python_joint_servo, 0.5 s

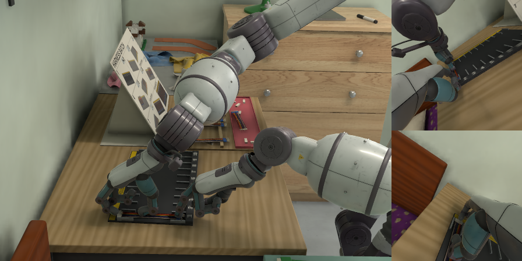R joints 69 -2 -88 62 21 -68 81, 734 243 5, 0 1 -100, 100 -4 0, 26, tips 24 27 132, 24 93 136, 9 54 93. L joints 6 38 -17 117 14 -59 32, 542 273 14, 7 -1 -100, -100 4 -7, 0, tips 44 -96 117, 40 -133 150, 7 -50 81. Torso joints 543. Base. Camera 594 1237 697, -1 -91 -42, -100 0 3
right.servo_j([1.211, -0.039, -1.532, 1.085, 0.375, -1.185, 1.411])
right.gripper.move(0.026)
right.move_thumb(0.024, 0.027, 0.132)
right.move_index(0.024, 0.093, 0.136)
right.move_middle(0.009, 0.054, 0.093)
left.servo_j([0.110, 0.667, -0.297, 2.041, 0.245, -1.036, 0.551])
left.gripper.move(0.000)
left.move_thumb(0.044, -0.096, 0.117)
left.move_index(0.040, -0.133, 0.150)
left.move_middle(0.007, -0.050, 0.081)
torso.move(0.543)
base.move(0.000, 0.000, 0.000)

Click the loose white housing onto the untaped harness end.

right.servo_j([1.218, -0.029, -1.553, 1.120, 0.372, -1.204, 1.439])
right.gripper.move(0.027)
right.move_thumb(0.024, 0.024, 0.135)
right.move_index(0.025, 0.087, 0.134)
left.servo_j([0.151, 0.669, -0.323, 2.015, 0.280, -1.108, 0.533])
left.move_index(0.038, -0.116, 0.155)
left.move_middle(0.007, -0.050, 0.080)
torso.move(0.541)
